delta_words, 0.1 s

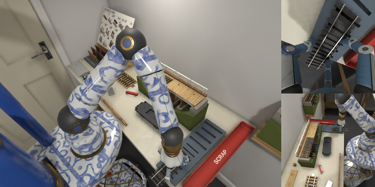R 62 745 272, 2 100 -3, 63 -4 -77, 77, tips 0 -46 146, 42 24 146, -40 23 147. Base. Camera 778, -7 71 70, 100 10 0

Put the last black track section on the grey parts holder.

R up 1 close 1t500500500i498499500m500500500 B500500500
